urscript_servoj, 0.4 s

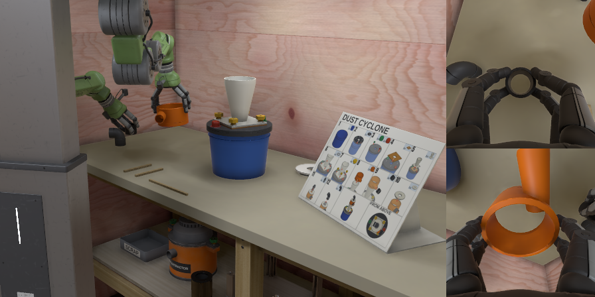R joints -8 28 54 17 29 -107 -46, 686 -139 199, 20 -7 -98, 4 100 -6, 106, tips 19 -62 147, 18 60 147, -18 60 147, -18 -61 147. L joints -9 6 55 28 35 -61 73, 701 39 111, 55 -34 -76, -57 -82 -4, 29, tips 19 22 146, 18 -22 146, -18 -24 146, -18 24 146. Torso joints 760. Base. Camera -1262 -719 594, 95 18 -27, 19 -98 0
servoj([-0.1364, 0.4970, 0.9455, 0.2940, 0.5029, -1.8745, -0.8094]) # right
rq_move(41) # right
set_thumb([0.019, -0.062, 0.147]) # right
set_index([0.018, 0.060, 0.147]) # right
set_middle([-0.018, 0.060, 0.147]) # right
set_ring([-0.018, -0.061, 0.147]) # right
servoj([-0.1523, 0.0996, 0.9579, 0.4907, 0.6101, -1.0618, 1.2746]) # left
rq_move(197) # left
set_thumb([0.019, 0.022, 0.146]) # left
set_index([0.018, -0.022, 0.146]) # left
set_middle([-0.018, -0.024, 0.146]) # left
set_ring([-0.018, 0.024, 0.146]) # left
set_torso([0.760])
set_base([0.000, 0.000, 0.0000])

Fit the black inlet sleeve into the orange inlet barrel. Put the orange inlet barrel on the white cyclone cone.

servoj([-0.1049, 0.6309, 0.9278, 0.3675, 0.5899, -2.2021, -0.5092]) # right
rq_move(70) # right
set_thumb([0.019, -0.032, 0.148]) # right
set_index([0.018, 0.014, 0.144]) # right
set_middle([-0.018, 0.016, 0.144]) # right
set_ring([-0.018, -0.014, 0.144]) # right
servoj([-0.1456, -0.0934, 1.1580, 0.6437, 0.9605, -1.3651, 0.8557]) # left
rq_move(226) # left
set_thumb([0.019, -0.001, 0.135]) # left
set_index([0.018, 0.014, 0.128]) # left
set_middle([-0.018, 0.013, 0.128]) # left
set_ring([-0.018, -0.012, 0.128]) # left
set_base([0.000, 0.000, 0.0004])
